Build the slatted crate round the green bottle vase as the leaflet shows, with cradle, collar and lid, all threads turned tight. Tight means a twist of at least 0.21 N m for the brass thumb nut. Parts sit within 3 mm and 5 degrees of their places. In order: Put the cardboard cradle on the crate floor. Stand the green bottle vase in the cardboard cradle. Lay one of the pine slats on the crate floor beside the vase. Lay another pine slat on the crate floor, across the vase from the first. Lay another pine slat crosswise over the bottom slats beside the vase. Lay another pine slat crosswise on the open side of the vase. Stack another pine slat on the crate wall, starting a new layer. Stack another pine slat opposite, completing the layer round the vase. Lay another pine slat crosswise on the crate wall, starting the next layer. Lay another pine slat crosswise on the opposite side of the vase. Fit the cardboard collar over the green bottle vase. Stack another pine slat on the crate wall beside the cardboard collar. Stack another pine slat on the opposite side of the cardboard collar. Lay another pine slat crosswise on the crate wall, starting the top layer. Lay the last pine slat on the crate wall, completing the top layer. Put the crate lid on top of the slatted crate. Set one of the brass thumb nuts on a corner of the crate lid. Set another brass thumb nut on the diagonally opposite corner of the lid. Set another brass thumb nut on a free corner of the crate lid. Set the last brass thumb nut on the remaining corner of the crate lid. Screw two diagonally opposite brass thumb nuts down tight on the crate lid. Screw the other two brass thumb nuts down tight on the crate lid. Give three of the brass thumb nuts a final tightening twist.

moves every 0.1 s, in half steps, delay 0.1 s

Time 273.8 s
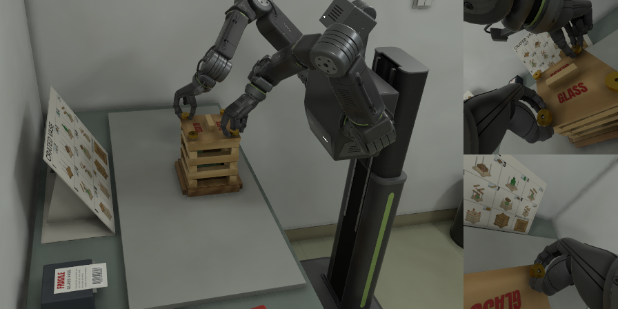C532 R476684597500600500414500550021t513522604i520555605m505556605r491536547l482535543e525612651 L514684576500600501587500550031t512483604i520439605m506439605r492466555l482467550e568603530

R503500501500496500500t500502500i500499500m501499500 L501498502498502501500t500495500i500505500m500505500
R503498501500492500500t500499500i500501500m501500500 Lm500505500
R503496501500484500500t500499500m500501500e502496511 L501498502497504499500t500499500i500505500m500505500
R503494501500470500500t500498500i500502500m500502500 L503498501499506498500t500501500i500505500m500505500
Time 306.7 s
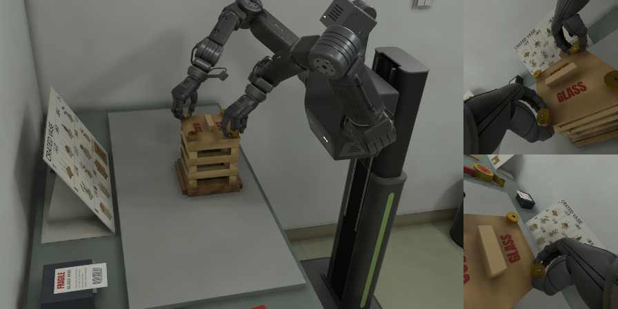C532 R476685598500600500423500437019t510524604i521555605m505556605r491536547l481535543e521626682 L514685575500600500587500550032t513483605i520439605m505438605r492466555l482467550e567604529

hold
R500500500500504500500
hold
hold
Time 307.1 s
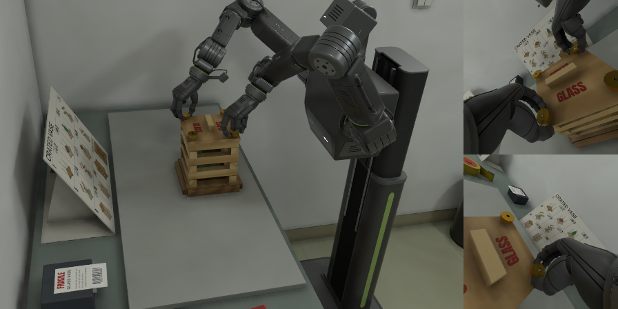C532 R476685598500600500419500441019t510524604i521555605m505555605r491536547l481535543e521626681 L514685576500600500587500550032t513483605i520439605m505438605r492466555l482467550e567604529

R502500499500516500500
R502500499500528500500t510525490i497488496
R502500499500530500500
hold
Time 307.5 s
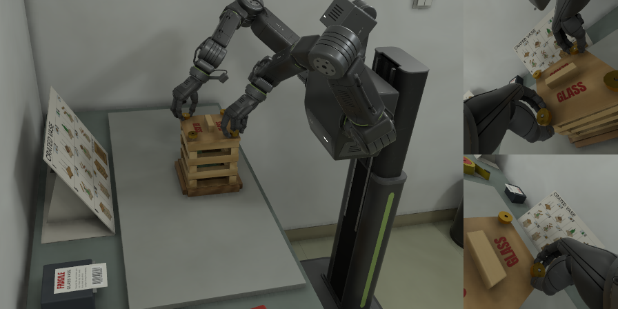C532 R476685598500600500415500448019t511524604i521555605m504555605r491536547l481535543e521624679 L514685576500600500587500550032t513483605i520439605m505438605r492466555l482467550e567604529

hold
hold
hold
hold
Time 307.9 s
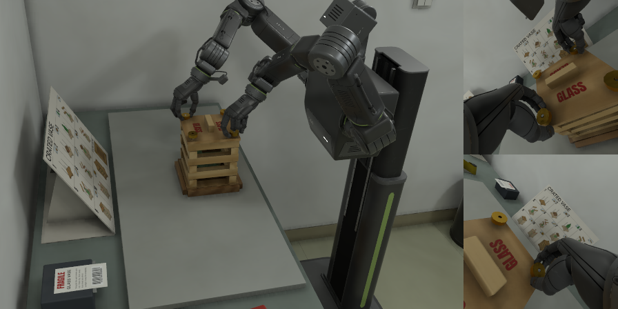C532 R476685598500600500412500453019t511524604i521555605m504555605r491536547l481535543e521624679 L514685576500600500587500550032t513483605i520439605m505438605r492466555l482467550e567604529

R502500499500516500500
R502500499500528500500e505482475
R502500499500530500500
hold
